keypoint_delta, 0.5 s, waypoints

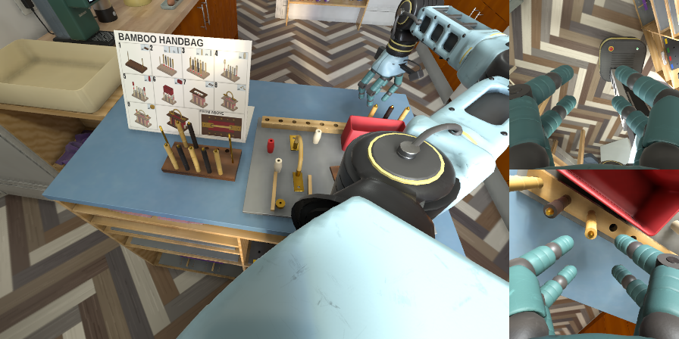R 359 423 579, -2 100 1, -91 -1 -41, 40, tips 18 -28 131, 19 28 131, -19 28 131, -19 -28 131. L -403 199 -104, 0 100 0, 63 0 77, 40, tips 19 28 131, 19 -28 131, -19 -28 131, -19 28 131. Base. Head -51 54. Camera 569, 0 81 59, 100 0 0

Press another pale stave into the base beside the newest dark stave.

R502506501508500501500502498i500500500m500500500r500501500 L499500500503501503497501496t500499500i500501500m500501500r500499500 B500500500
